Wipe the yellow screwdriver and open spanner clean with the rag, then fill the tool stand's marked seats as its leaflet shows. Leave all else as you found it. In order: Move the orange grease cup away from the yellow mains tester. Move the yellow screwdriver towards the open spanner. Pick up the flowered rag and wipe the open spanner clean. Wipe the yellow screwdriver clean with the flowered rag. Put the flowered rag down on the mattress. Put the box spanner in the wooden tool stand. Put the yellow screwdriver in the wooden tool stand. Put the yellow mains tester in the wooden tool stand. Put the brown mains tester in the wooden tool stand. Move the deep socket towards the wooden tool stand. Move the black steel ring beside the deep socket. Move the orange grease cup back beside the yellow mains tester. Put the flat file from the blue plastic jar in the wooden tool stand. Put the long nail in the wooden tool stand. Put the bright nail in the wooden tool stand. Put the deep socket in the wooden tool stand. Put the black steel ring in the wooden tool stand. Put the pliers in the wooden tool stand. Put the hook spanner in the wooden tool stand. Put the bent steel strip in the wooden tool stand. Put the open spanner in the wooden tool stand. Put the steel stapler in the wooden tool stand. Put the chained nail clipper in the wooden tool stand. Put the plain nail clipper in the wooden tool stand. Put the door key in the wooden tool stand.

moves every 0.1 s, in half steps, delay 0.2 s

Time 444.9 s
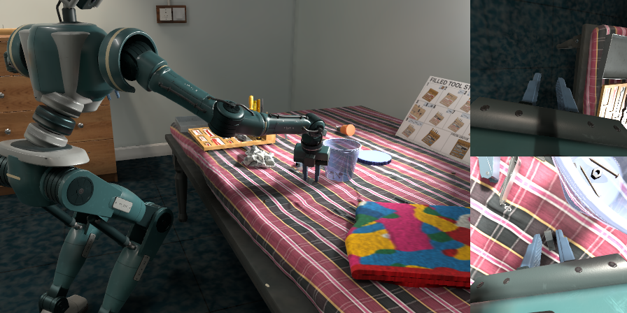C520 R562648584509595528594501466026e490582535 L364608717517594529597479510028e283562679

R500504500
R500510500
R500512500
R500500500
hold
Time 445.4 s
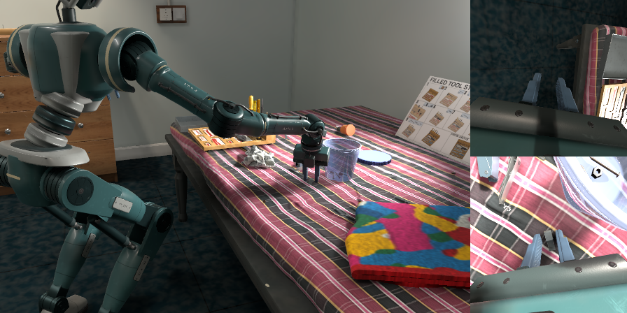C520 R562649584510595528594500466026e490583536 L364608717518594529597479510028e283562679

hold
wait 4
R500502500500500500474
hold
R500502500
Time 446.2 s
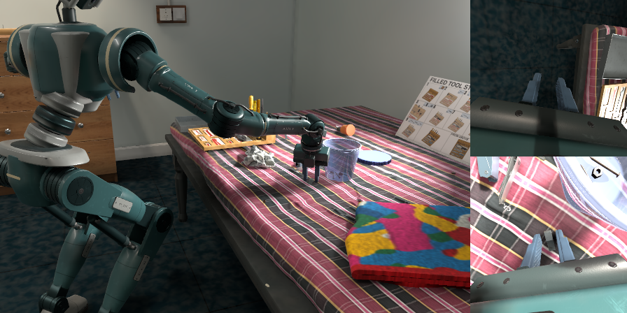C520 R562649584510595528594500466026e490583536 L364608717517594529597479510028e283562679

hold
hold
hold
R497472492
R491442489500498500500
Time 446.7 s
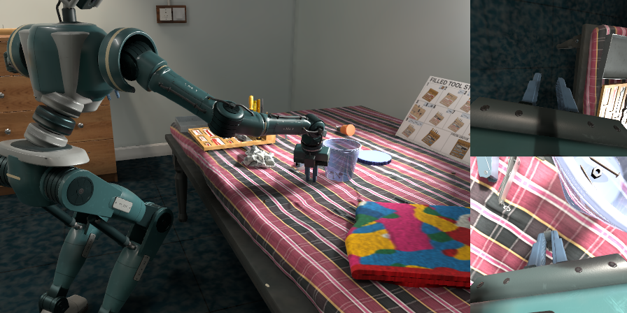C520 R562649584510595528594500466012e490583536 L364608717517594529597479510028e283562679

R477428512500494498500
R461436541500488500500
R446454569500484502500
R435474588500482502500
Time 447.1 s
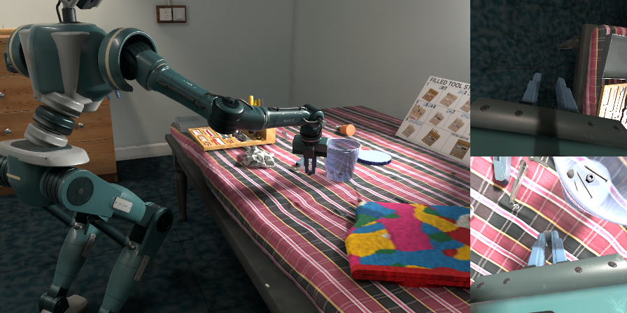C520 R560639584510595528595499468012e490578529 L364608717517594529597479510028e283562679

R432490598500480500500
R432496598500480500500
R430500600502480502500
R430500600502480502500
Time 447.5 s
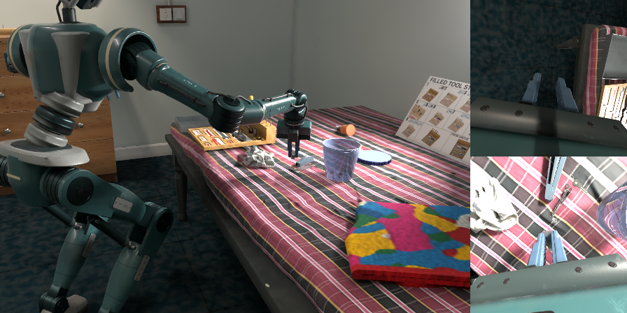C520 R544632604506596528599499483012e491580534 L364608717517594529597479510028e283562680

R430500598500480500500
R430500598500480500500
R430500598500482500500
R430500598502480500500
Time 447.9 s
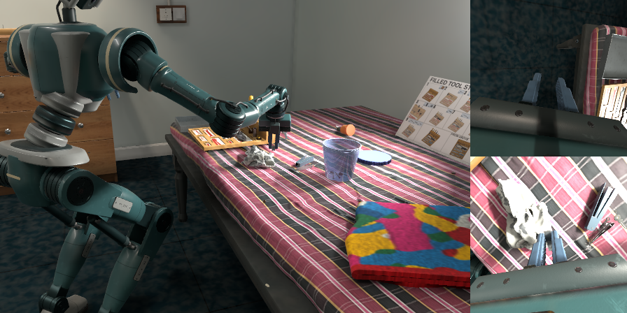C520 R531632623501596529600500496012e491585543 L364608717517594529597479510028e283562680

R432500598502480500500
R432500598500482500500
R430500598500482500500
R430500598500480500500
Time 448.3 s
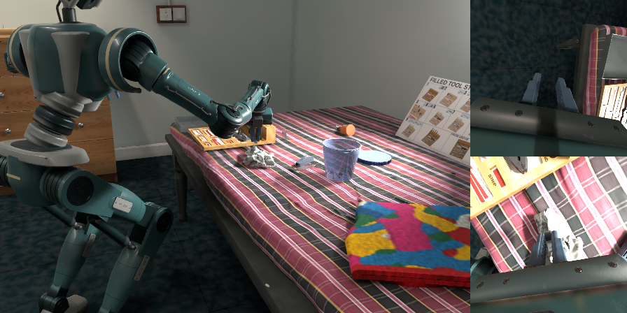C520 R513632648496596529599500513012e489591564 L364608717517594529597479510028e283562680

R432500598502480500500
R434502592502482500500
R451518566500486500500
R473532538500492500500
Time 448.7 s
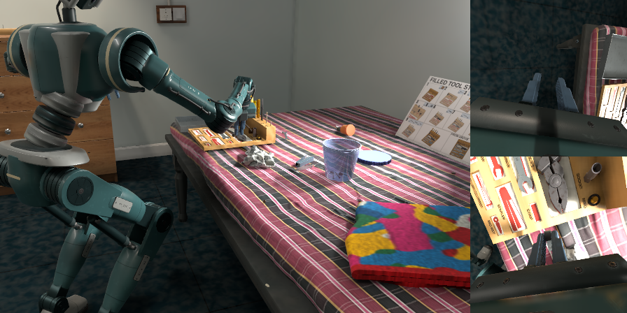C520 R498632669492596528596500527012e483592584 L364608717517594529597479510028e283562680

R489526515
R496508504
hold
hold
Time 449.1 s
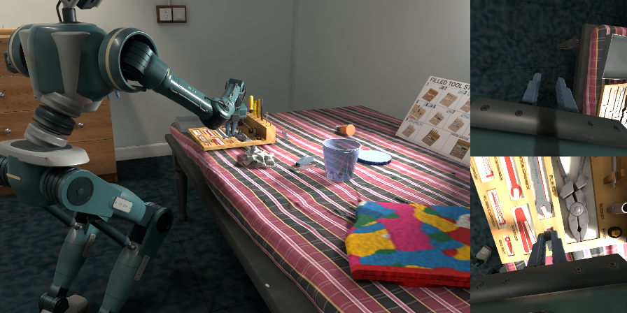C520 R493637677490596528595500532012e480593589 L364608717517594529597479510028e283562679

R502514500
R504526500
R502526500
R500518500
